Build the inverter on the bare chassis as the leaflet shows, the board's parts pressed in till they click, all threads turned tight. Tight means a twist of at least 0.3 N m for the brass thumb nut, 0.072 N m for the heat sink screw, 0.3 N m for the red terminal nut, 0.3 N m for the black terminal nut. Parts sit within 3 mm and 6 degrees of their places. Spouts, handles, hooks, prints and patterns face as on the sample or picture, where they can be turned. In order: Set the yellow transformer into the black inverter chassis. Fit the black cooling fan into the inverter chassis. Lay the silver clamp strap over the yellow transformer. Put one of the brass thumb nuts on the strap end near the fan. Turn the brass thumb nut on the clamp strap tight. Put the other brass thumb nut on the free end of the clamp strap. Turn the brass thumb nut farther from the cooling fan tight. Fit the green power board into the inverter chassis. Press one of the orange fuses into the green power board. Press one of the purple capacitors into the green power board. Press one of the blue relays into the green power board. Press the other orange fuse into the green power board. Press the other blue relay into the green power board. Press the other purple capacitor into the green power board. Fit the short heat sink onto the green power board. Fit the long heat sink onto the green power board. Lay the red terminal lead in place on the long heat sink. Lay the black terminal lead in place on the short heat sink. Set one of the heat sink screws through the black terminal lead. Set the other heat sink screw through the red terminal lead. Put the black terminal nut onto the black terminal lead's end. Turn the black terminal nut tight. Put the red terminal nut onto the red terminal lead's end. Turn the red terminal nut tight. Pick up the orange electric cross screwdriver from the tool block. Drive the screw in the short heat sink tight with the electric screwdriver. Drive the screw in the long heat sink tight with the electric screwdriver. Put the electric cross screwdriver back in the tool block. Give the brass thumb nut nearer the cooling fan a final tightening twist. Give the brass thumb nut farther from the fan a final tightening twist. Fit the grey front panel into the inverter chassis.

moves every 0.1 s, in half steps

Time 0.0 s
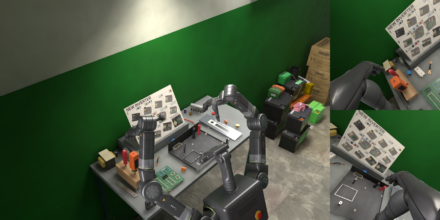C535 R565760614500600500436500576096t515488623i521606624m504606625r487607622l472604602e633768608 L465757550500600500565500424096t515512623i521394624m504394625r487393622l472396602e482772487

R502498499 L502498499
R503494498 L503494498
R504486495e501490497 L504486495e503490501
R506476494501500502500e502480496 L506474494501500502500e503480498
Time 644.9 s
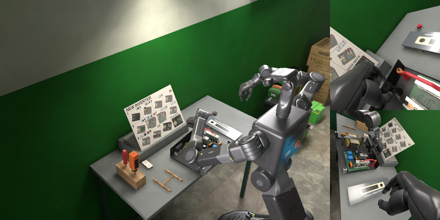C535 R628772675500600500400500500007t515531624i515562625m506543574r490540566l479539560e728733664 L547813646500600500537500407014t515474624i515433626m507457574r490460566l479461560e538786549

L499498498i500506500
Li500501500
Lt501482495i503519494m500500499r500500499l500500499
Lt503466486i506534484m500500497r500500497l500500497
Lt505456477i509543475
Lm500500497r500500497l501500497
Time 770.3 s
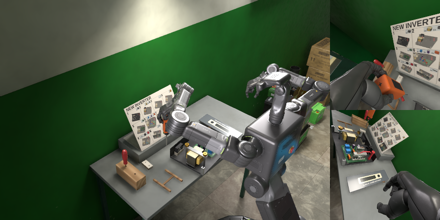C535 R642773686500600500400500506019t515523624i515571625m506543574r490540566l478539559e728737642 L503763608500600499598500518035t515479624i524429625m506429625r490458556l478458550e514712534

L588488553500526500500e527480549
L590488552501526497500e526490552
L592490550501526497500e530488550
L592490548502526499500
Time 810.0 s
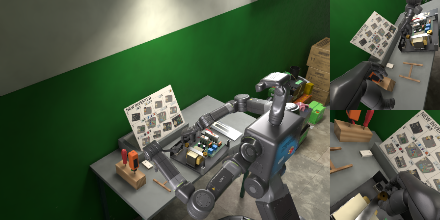C535 R532811609500600500405500532008t514530624i516563625m507544567r491540559l479540553e619762650 L487773527500600501512501401057t515489624i523418625m506417625r490460566l479461560e535747447

R501496502500538500500
R501496502500542500500
R501496502500532500500m500501498r499501499l500501499e478500481
R502496503500516500500
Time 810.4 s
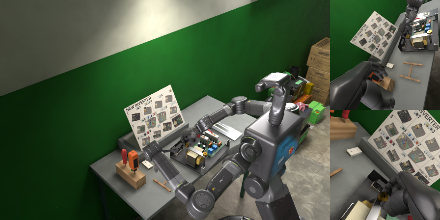C535 R531811608500600500417500556008t508531624i517562625m507544564r490541557l479541551e615764646 L487773526500600501512501401057t515489624i523418625m506417625r490460566l479461560e535747447

Rt514544476i508458475r499501499
R503496505500502500500
Rt516544475i508459475r500502499
hold
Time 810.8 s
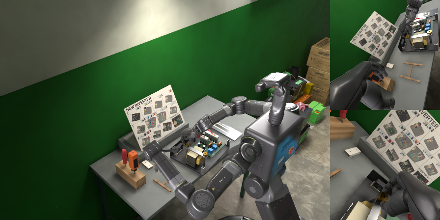C535 R532811608500600500418500557008t508531624i517562625m507545563r490542556l478541551e614764646 L487773527500600501512501401057t515489624i523418625m506417625r490460566l479461560e535747447

R502496503502508499500
R502496503500526500500
R502496503500538500500t516545475
R503496505500542500500
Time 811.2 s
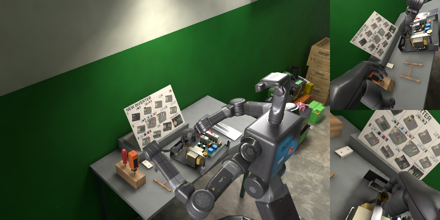C535 R531811608499600500428500569007t506531623i517562625m507545563r490543556l478541551e612765643 L487773527500600501512501401057t515489624i523418625m506417625r490460566l479461560e535747447

R503496505502534499500t520545475
R505496504502520499500
Rt524545475i507460477
hold
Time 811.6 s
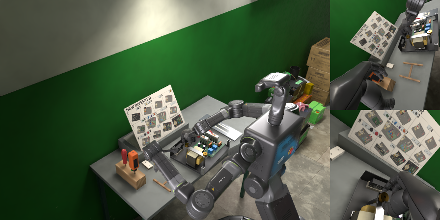C535 R531811608499600500439499579007t504531623i518561625m507545563r490543556l478541551e609766639 L487773527500600501512501401057t515489624i523418625m506417625r490460566l479461560e535747447

Rt525545474
R505496504499510498500e490492492
R505496504499528498500e478480484
R505496504502532499500e474474481
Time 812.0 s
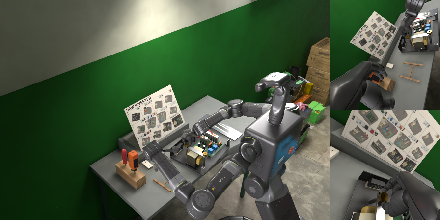C535 R531811609499600500449500586007t505531623i518562625m507545563r490543556l478541551e607765638 L487773527500600501512501401057t515489624i523418625m506417625r490460566l479461560e535746447

R505496504502520499500
hold
hold
R505496504499510498500
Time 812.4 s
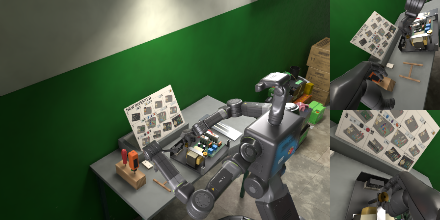C535 R531811609499600500453500588007t505531623i518562625m507545563r490543556l478541551e606763637 L487773527500600501512501401057t515489624i523418625m506417625r490460566l479461560e535747447

R505496504499516498500
R505496504501514497500
hold
R507496503500504500500
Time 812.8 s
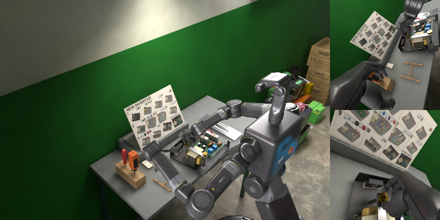C535 R531811609500600500459500591007t505531623i518562625m507545563r490543556l478541551e605763635 L487773527500600501512501401057t515489624i523418625m506417625r490460566l479461560e535747447

hold
hold
R503498501500500500500
hold
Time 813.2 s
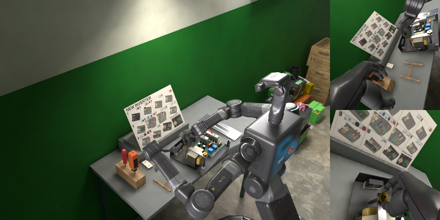C535 R531812609499600500458499591007t505531623i518562625m507545563r490543556l478541551e605763636 L487773527500600501512501401057t515489624i523418625m506417625r490460566l479461560e535747447

hold
hold
R503498501500500500500
hold
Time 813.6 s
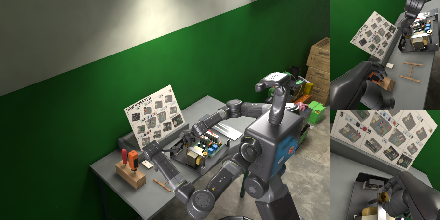C535 R531812608498600500457499590007t505531623i518562625m507545563r490543556l478541551e605763636 L487773527500600501512501401057t515489624i523418625m506417625r490460566l479461560e535747447

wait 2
Rt523544475i507460476
Rt514523493i502479492
Rt500499500i500500501
Ri499501500
Rt500499500i499502500
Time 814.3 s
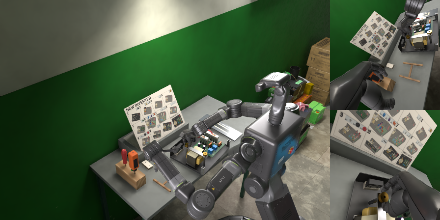C535 R531811609498600500457499590010t503529623i518563626m507545563r490543556l478541551e605763636 L487773527500600501512501401057t515489624i523418625m506417625r490460566l479461560e535747447

Rt501499500i499502499
Rt501498500i500502500
Rt506491501i499508500m500499505r500499502l501498502
Rt509493501i498509500m500500506r500498506l500498505
